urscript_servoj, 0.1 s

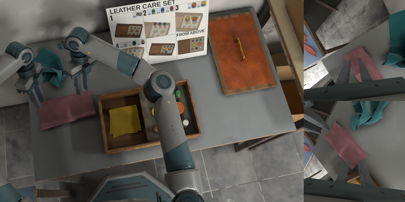R joints 88 2 -72 62 -75 107 -156, 600 85 88, -40 17 -90, 59 -71 -39, 30. L joints 115 34 -120 86 125 -97 114, 576 266 87, -40 7 -92, 86 -32 -40, 27. Torso joints 517. Base. Camera 145 -124 1264, 29 -6 -95, -17 -99 1
servoj([1.5288, 0.0322, -1.2511, 1.0837, -1.3011, 1.8655, -2.7304]) # right
rq_move(195) # right
servoj([1.9999, 0.5916, -2.0915, 1.4996, 2.1773, -1.6870, 1.9880]) # left
rq_move(201) # left
set_torso([0.517])
set_base([0.000, 0.000, 0.0000])

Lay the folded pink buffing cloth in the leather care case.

servoj([1.5631, 0.0118, -1.3088, 1.0862, -1.2983, 1.8376, -2.6388]) # right
rq_move(187) # right
servoj([2.0263, 0.6468, -2.0592, 1.6474, 2.1125, -1.5998, 1.9465]) # left
rq_move(193) # left
set_torso([0.519])
set_base([0.000, 0.000, 0.0001])
